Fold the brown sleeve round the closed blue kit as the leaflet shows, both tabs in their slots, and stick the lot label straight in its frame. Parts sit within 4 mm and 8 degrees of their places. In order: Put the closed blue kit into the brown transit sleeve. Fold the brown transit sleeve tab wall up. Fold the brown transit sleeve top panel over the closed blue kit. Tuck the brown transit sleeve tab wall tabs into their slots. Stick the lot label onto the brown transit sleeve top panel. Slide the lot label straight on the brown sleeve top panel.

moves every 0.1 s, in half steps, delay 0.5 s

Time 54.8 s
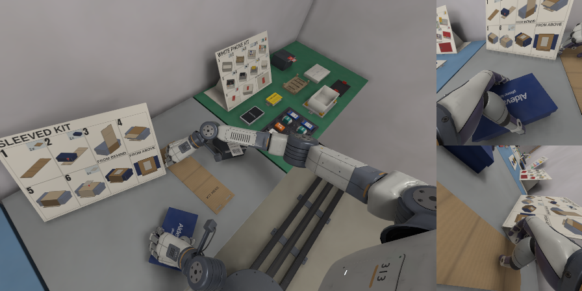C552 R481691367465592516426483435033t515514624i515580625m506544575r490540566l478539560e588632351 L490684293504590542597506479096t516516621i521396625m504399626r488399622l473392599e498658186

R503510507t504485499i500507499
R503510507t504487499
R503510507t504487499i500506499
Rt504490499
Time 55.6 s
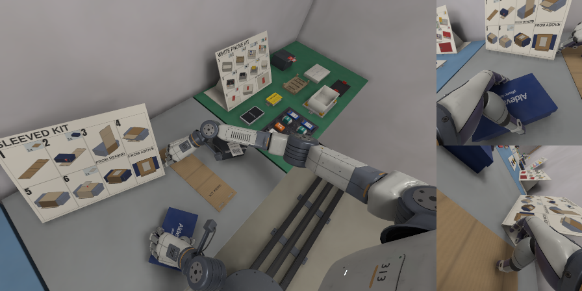C552 R481691367465592516426483435052t515501624i515592625m506544575r490540566l478539560e588632351 L490684293504590542597506478096t516516621i521396625m504399626r488399622l472394601e498658186

R504502509t504498500
R506488513t504500500i500500499
R508476518497506499500t503502500i500496500e516484517
R506470522495516498500t498505501i500496501e518478520 Lt498474506i498518504r500508502l501501500
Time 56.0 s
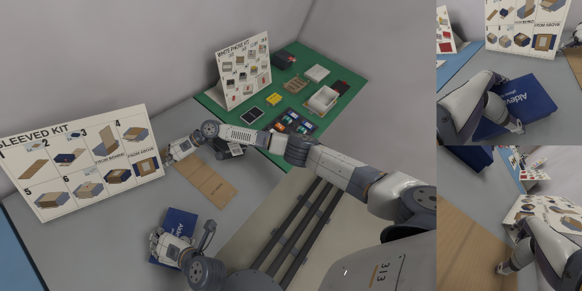C552 R481691368465592516426483435063t515493624i515598625m506544575r490540566l478539560e588631351 L490684293504590542597506478096t516516621i521396625m504399626r488399622l472394601e498658186

R501478522489530496500t496505501
R497488521484544494500t497504500i500498500
R494498520479552492500 L500498500i499516503m500506500r500505501l499500500
R494502520479554492500t499501500 L502484499
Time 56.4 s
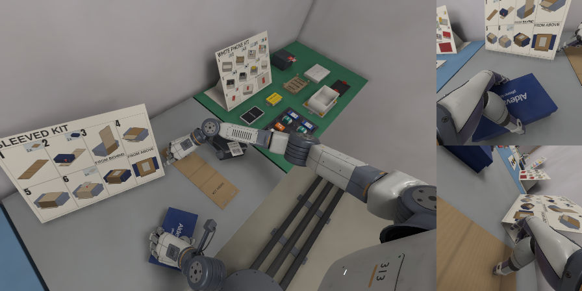C552 R482689370465592515426483435066t519491623i515600625m506544575r490540566l478539560e589631352 L490684293504591542598506479096t516516621i521396625m504399626r488399622l472394601e498658186

R494502520479554492500 L509470511501506497500
R496498520481554491500 L522460534502516499500
R498500521481554491500 L539464557500528500500t501472507i499514503m500506501r501504501
R497500523481554491500e485478505 L552478575500536500500e487494563
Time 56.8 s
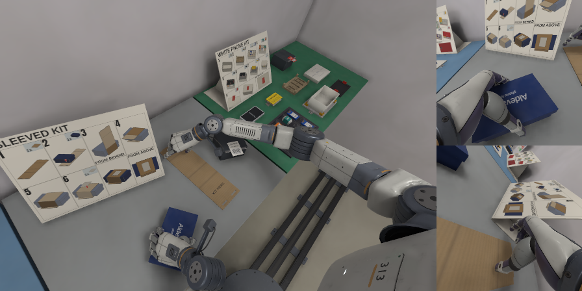C552 R483685374472595515412481456058t516497624i515595625m506544575r490540566l478539560e592627355 L490683293504591542598506479096t515519620i521398625m504400626r487400623l473395601e498658186

R497502521479554492500 L559492585500540500500t502471507e490492569
R495500522479556492500 L561496591500542500500e493490571
R496502520479556492500 L565496594500542500500e498490578
R497500521481554491500 L565498594502538499500e504490582
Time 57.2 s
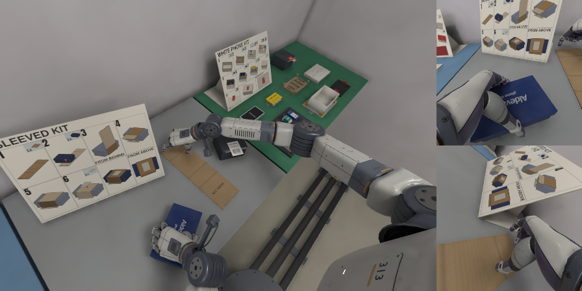C552 R482685378483598510402483495057t515497624i515595625m506544575r490540566l478539560e592624357 L493678297508590542596505472096t513519620i521399626m504400626r487400623l472395601e497657189

R497500521480554489500 L566502595502534499500e510490585
R497500521480554489500 L563506590500528500500e518490582
R497502517483546492500 L554506574500520500500e521490570
R499500512489534494500 L539504552502512499500e518492549
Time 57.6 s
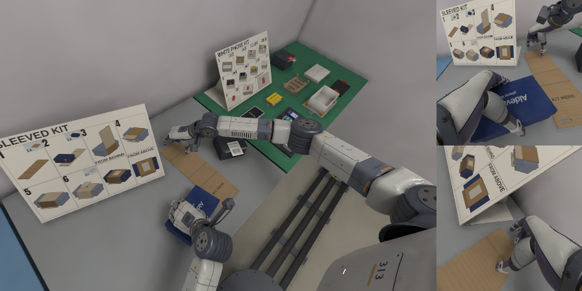C552 R482686382490599501405490529057t515497624i515595625m506544575r490540566l478539560e588621357 L504677312518591538586505449096t515518621i521399626m503400626r487399623l472395601e495656203

R501500506494520496500 L523502531502506499500
R501500502497508499500
R500500500 L501498502t502471506r500504501
hold
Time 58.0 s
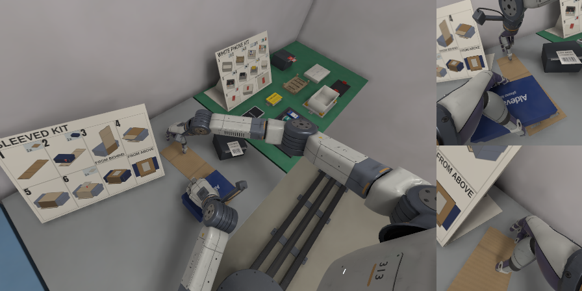C552 R481686386495599488425504567057t515497624i515595625m506544575r490540566l478539560e582620355 L519678333527591532570504428096t515518621i521399626m503400626r487399623l472395601e497654220

hold
hold
hold
R502498499
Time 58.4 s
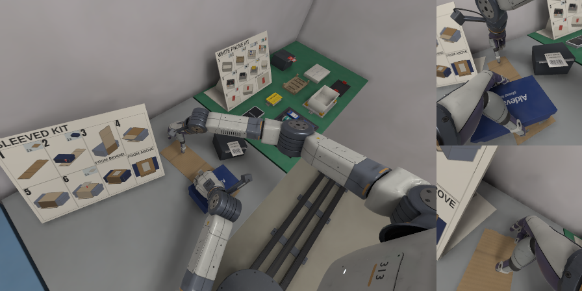C552 R481686387495599484434509575057t515497624i515595625m506544575r490540566l478539560e578619353 L523679339529590531567504425096t515518621i521399626m503400626r487399623l472395601e500653227

Lt499472506i500516503m501508500
hold
hold
Li499514503m501507500r501503500
Rt500499500i500502500
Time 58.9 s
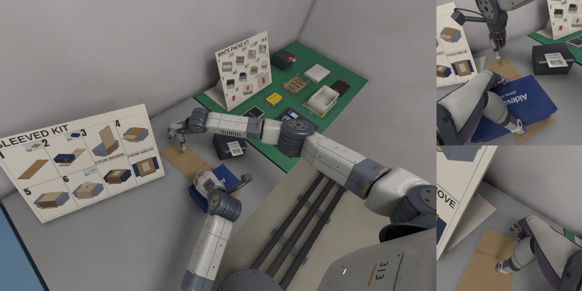C552 R481686387495599484434509575057t515497624i515595625m506544575r490540566l478539560e578619353 L523679339529590531567505426096t517517621i520398625m503399626r486399623l472395601e500653227

Rt500496500i500505500
Rt500493499i500508499
Rt500492499i500507499
R501500497
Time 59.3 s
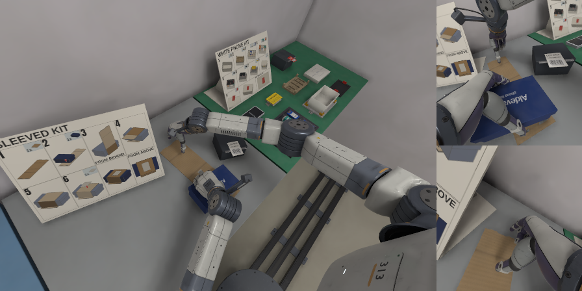C552 R481686387495599484434508575057t515497624i515595625m506544575r490540566l478539560e578619353 L523679339529590531567505426096t515518621i521399626m503400626r487400623l472395601e500653227

hold
hold
hold
hold
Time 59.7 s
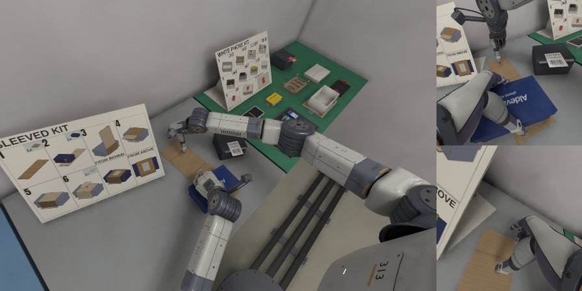C552 R481686387495599484434509575065t515493624i515601625m506544575r490540566l478539560e578619353 L523679339529590531567505426096t515518621i521399626m503400626r487399623l472395601e500653227

R498500501t500513501i500492501 L503498503500498500500
R498502501501500497500t501516501i500488501 L506498504503496501500
R497502499501498497500t500514498i500489500 L510498507504494500500
R497502499t500510492i500494497 L510498508504492500500
R496504500502496499500t501511485i500491488 L511498510504492500500
R496504500503496497500t501509486i501489483 L513500509504490500500
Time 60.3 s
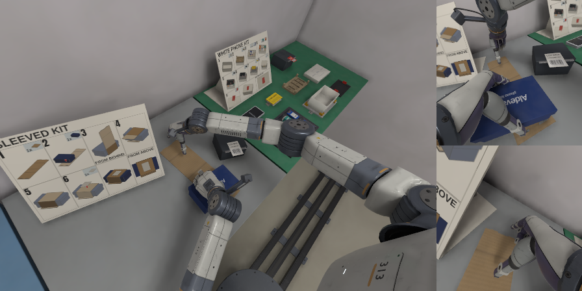C552 R482686387495599484434509575071t515488623i515604624m506544575r490540566l478539560e578619353 L523679339529590531567505426096t515518621i521399626m503400626r487399623l472395601e500653227

R496506500503496497500i501491486 L513500509504490500500
R496504500503496497500t500505496i500498498m500500499r500500499 L510500508504492498500
R496506500503496497500t500509497i500495501m500500497r500500498l501500498 L510498507504494498500
R495504498503496497500t499502500i500498498m500500499r500500499l501500500 L509498505503494501500
